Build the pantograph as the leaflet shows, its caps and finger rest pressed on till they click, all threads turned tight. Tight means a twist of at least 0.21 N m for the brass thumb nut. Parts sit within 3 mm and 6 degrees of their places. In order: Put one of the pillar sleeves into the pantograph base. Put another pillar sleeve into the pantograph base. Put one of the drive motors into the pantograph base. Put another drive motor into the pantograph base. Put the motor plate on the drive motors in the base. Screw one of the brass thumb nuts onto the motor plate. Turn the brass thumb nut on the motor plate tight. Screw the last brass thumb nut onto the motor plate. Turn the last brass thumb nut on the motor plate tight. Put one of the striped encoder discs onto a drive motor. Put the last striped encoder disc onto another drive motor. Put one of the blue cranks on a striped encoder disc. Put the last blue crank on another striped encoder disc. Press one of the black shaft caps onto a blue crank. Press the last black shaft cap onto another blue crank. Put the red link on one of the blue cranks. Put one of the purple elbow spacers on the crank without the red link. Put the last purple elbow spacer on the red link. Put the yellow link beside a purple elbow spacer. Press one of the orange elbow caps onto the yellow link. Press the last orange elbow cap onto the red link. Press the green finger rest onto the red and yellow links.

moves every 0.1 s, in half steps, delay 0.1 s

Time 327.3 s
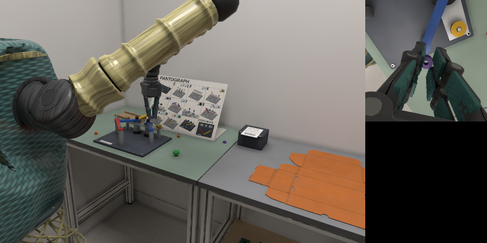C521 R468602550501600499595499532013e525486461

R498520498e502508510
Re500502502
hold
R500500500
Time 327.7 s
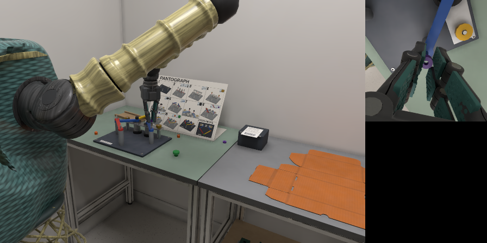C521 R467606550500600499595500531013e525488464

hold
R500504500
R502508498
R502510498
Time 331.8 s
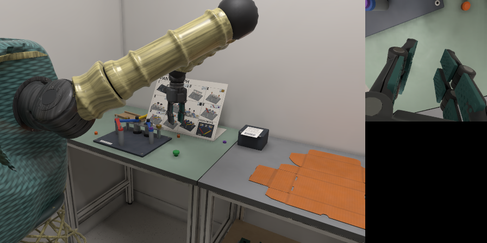C521 R500608549500600499591501540036e537498447

R624530503502490498500e524540470
R623530511500490498500e519538485
R619530520500490498500e515536503
R617530535502490498500e511534522
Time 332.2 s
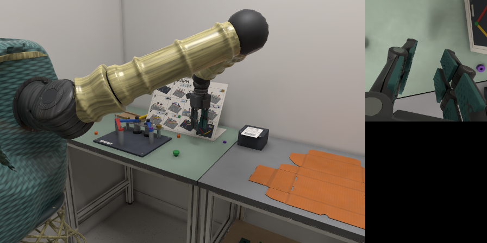C521 R523613549500600499589500546036e542508441

R611530547502492498500e507534539
R597540548502492498500
R579550542502492498500
R547548528
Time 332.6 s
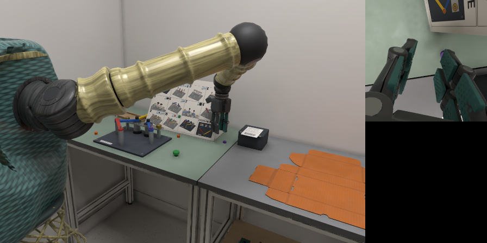C521 R548620557500600499585501552036e544516448

R517540513
R501522504
R498506500
R498500500
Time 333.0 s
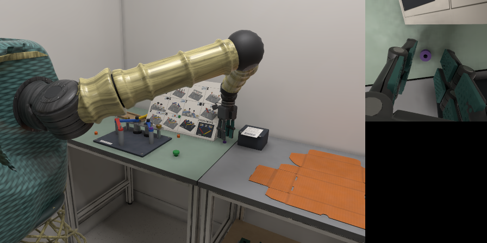C521 R557630561500600499584500555036e544520454

hold
hold
hold
R498510498
R499522496500502500500
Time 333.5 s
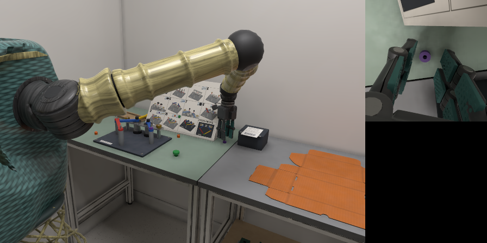C521 R557630561501600500584500555036e544520454

R500528498
R500524500
R498514500
Re503508497
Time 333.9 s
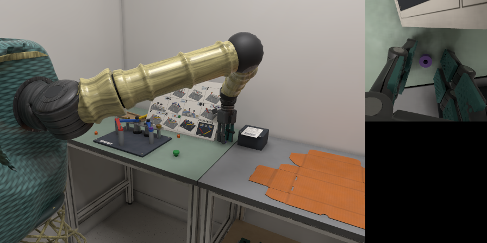C521 R557635561500600500584500554036e544522455

hold
R500500498500500500464
hold
R498498500
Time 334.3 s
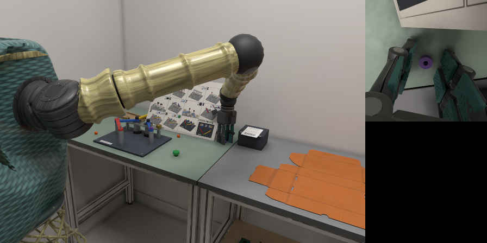C521 R557636561501600500584500554031e544523455

hold
hold
hold
R498480498
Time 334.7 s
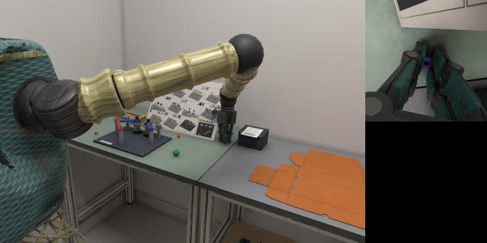C521 R557636561501600500584500554013e544523455

R493460495
R471444482
R445440465e499466451
R416450455e499468449
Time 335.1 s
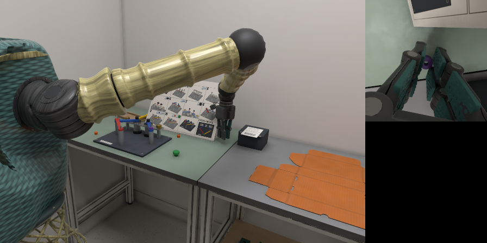C521 R553627558501600500584499554013e544519451

R397466460e496470462
R383470479e490468490
R375468502e482462519
R373466518e476460540
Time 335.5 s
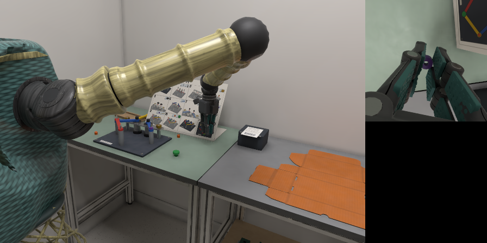C521 R531619552501600500584499554013e543511443

R373464529e471460554
R378464534e467460561
R377466538e462460568
R378466540e459462571
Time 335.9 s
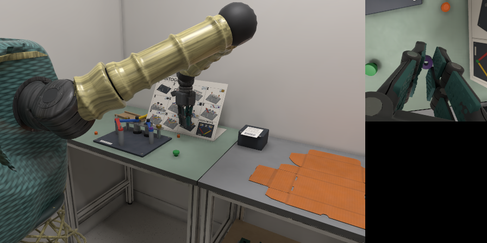C521 R507613557501600500584499554013e537502454

R376466540e453464572
R377468538e449464573
R379470538e446466572
R377472536e443468572
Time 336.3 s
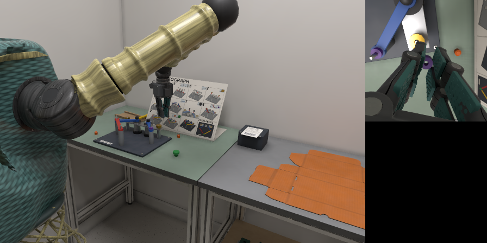C521 R478605567501600500584499554013e526493469

R374474533e438472571
R373476527498500500500e436472570
R371480521e431474569
R371486519e429476567
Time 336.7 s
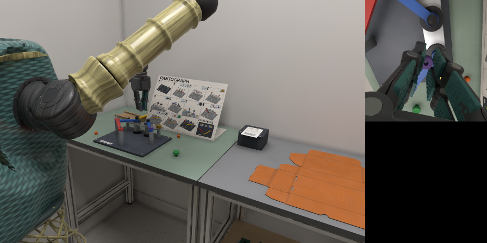C521 R450599573502600499584499554013e513486485

R374496514e430482563
R395514509e439494559
R421530505e454504551
R458538503e475512536
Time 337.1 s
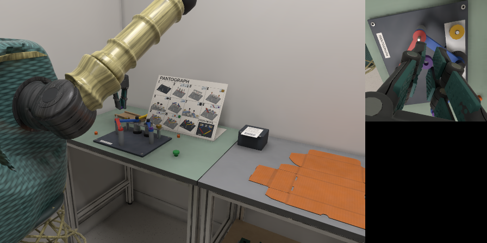C521 R428599576502600499584499554013e497482499

R486538501e491516523
R500524500
hold
hold
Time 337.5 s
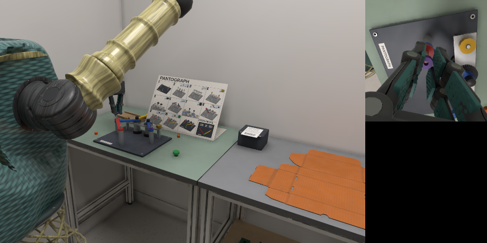C521 R422607576501600499584500554013e494484505

hold
R498502502
R498506502
R498508502
R498510502
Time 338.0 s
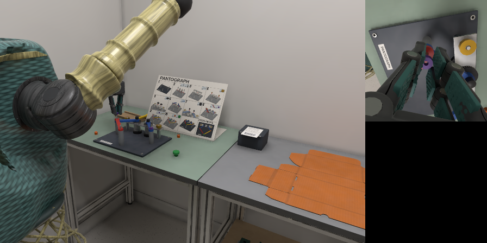C521 R422607576501600499584500554013e494485505

R500510500
R500510500
R500510500
R500510500
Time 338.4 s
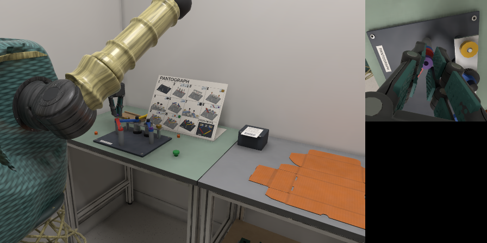C521 R422609577501600499584500554013e493486506

R498510500
R498510500
R500510500
R500510500
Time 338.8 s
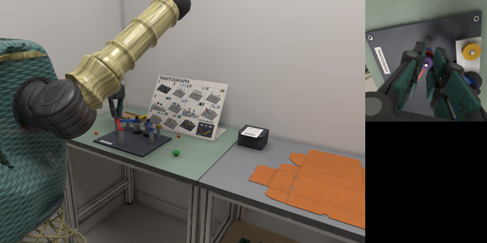C521 R422612577501600499584500554013e492486508

R500508498
hold
R500500500
hold
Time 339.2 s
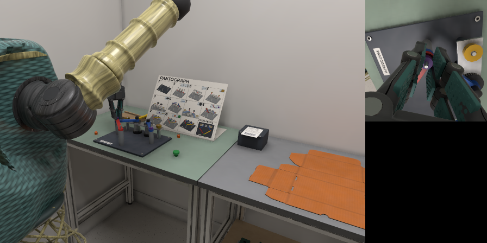C521 R422613577501600499584500554013e492487508

hold
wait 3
R500500500500500500517
hold
hold
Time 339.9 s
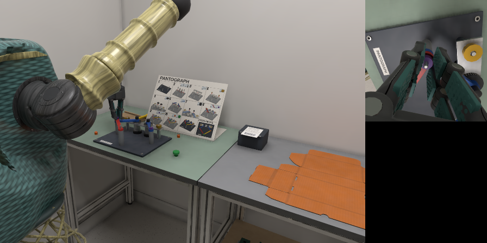C521 R422613577501600499584500554021e492487508

hold
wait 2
R498482500
R500464502500498500504
R504450516500482500500
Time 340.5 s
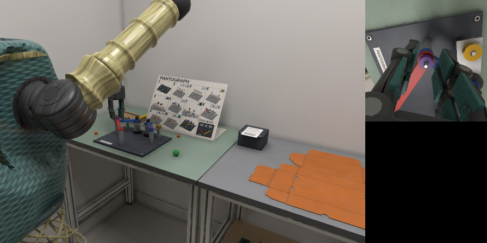C521 R422613577501600499584500554030e492486508

R510452535500462500500
R520476563500440500500e524542515
R526500586500424500500e524568534
R530518596500420500500e518576543
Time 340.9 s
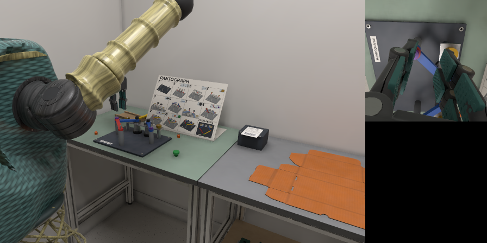C521 R424603584501600499566500575034e496488507

R532522597500418500500e510576545
R534522595502418500500e503572542
R534524597502418500500e499572541
R534524597502418500500e495570540
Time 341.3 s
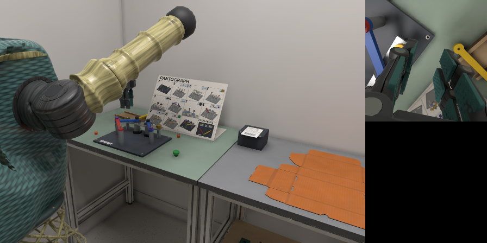C521 R432607605501600499512501599034e498505516

R536524594502418500500e488566540
R539524592502418500500e486568538
R541526589502420500500e482566537
R539536581502428502500e479564535
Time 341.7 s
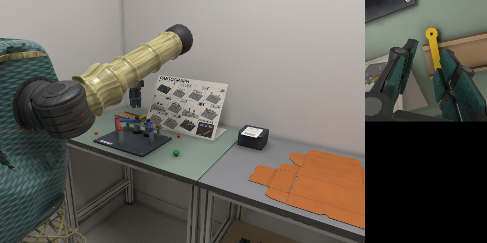C521 R440611625501600499452501588034e496520525

R534546568502440500500e480564531
R521548540502464500500
R507544515502486500500
R500524502
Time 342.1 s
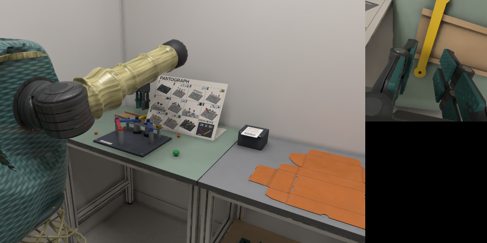C521 R447619639500600499421501561034e492533532

R498508500
hold
hold
R498506500502502500500
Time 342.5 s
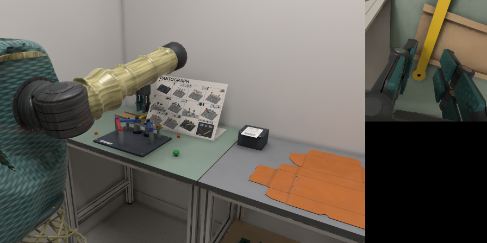C521 R447623640501600500419500559034e492535532

R498516500
R498530500500502500500
R500538500
R500532500
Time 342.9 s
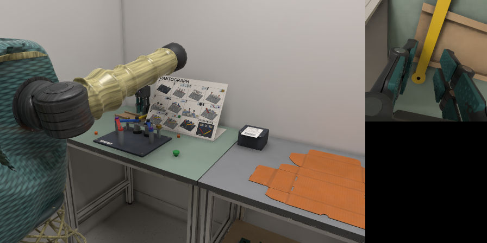C521 R447626640501600501420500559034e491536533

R500522498
R498510498
hold
hold
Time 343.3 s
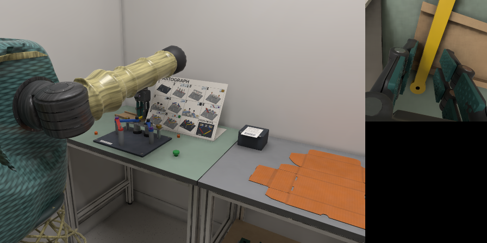C521 R447632640501600500420500560034e491539533

R500500500500500500466
hold
R500500500
hold
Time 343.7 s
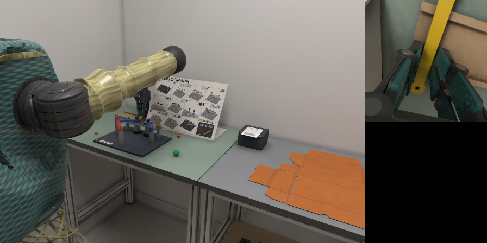C521 R447632640501600500420500560016e491539533

hold
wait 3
R500482500e503496497
R500462498e505484495
R493432489e508462488
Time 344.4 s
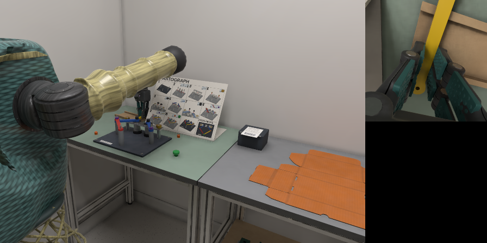C521 R447631640501600501420500560015e491538533

R484416475e512448481
R475424452e522442470
R469446427e531448464
R474462403498504500500e544450451
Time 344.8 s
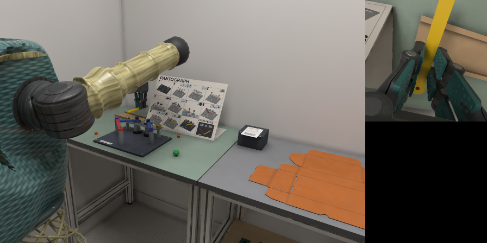C521 R444616634501600501420500560015e495528529

R485468389498512500500e554450441
R498468382497522503500e558450431
R506468380497530503500e557452426
R514468380497534503500e558456419
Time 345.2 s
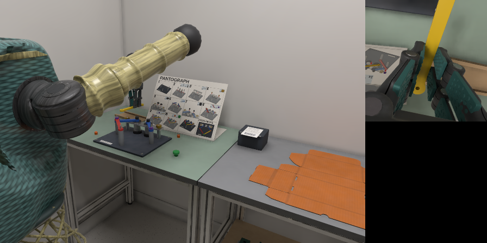C521 R440608612501600502425500567015e505516516

R520466381497534503500e555458416
R525468382497534503500e554460412
R529470383497536503500e553466408
R533468384495536503500e552470402
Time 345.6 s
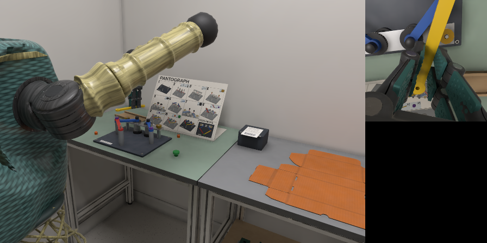C521 R444601586499600502444498583015e518507497

R538472385494534501500e549476399
R540480386496534501500e548486397
R537494393496534501500e545496402
R530522417496526501500
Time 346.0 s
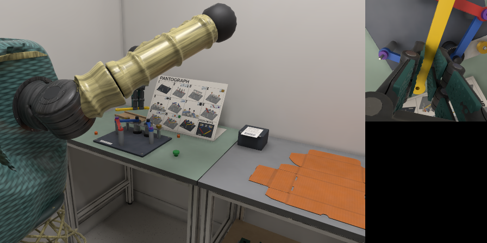C521 R452595561498600501468499595015e529501475

R521544446496518501500
R509550475
R503540493
R498522498
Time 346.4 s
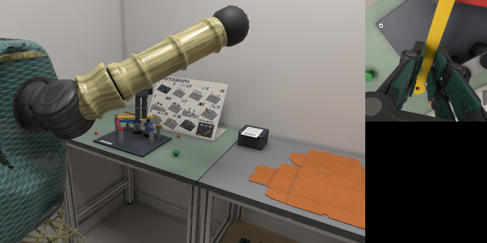C521 R456601548497600500481500598015e534504465

R498506498
hold
R500500500
hold
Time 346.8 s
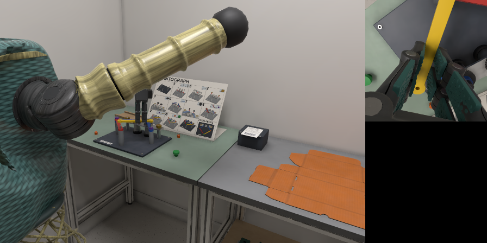C521 R456606548497600499482500598015e534505466

R500504500500502500500
R502506498500504500500
R502508498e504510499
R500510500
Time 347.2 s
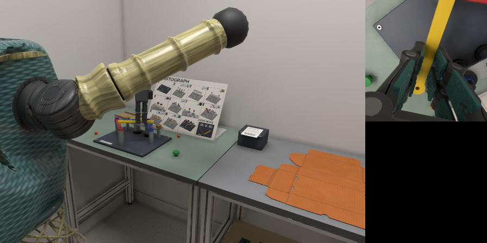C521 R457607548497600499483500599015e534505466

R498510500
R498508500
hold
R500502500
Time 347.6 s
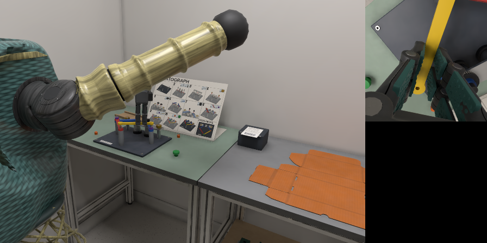C521 R457609548497600499483500599015e535506467

R498504500
R498508500
R498510498502500498500
R500510500503500495500
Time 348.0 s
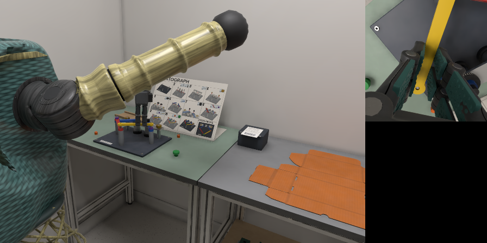C521 R457610548497600499483500599015e535507467

R498508500503500495500
R498508500501500496500
R500508500
R500508500
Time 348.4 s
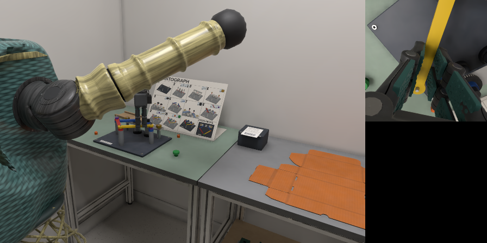C521 R456612548501600501483499599015e534506469

R498506498
hold
R500500500
hold
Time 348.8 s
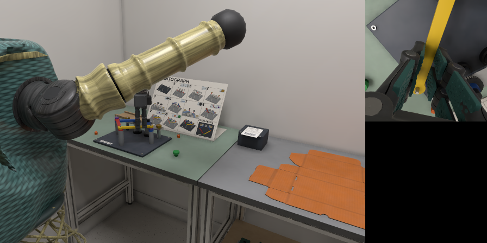C521 R456613548501600501483499599015e533506469

hold
hold
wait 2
R498500500500500500513
hold
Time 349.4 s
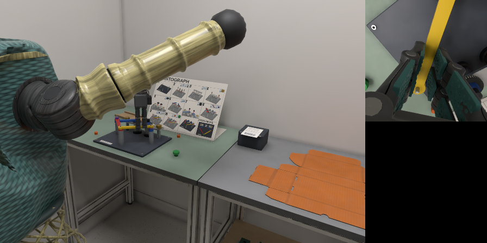C521 R456613548501600501483500599015e533506469

hold
hold
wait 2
R500482500
R502464502500498500500
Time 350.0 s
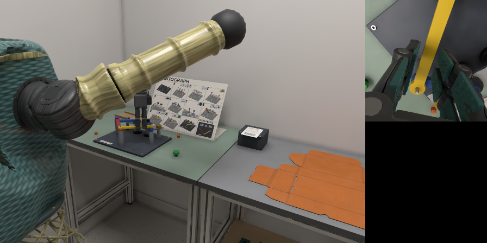C521 R456613548501600501483500599028e533506469

R517452511500488500500
R538454524500476500506
R565478545500466500500e518520480
R587506558500462500500e519538494
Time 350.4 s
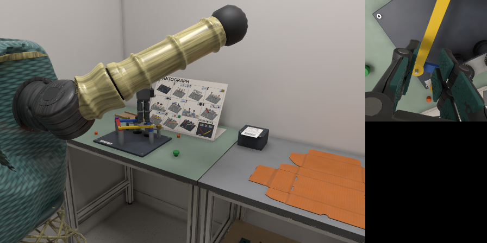C521 R459605549501600501477499597028e534503465

R599530564500460498500e518540500
R598540562500460498500e514544509
R594546561500460498500e513544513
R591554559502462498500e510544518
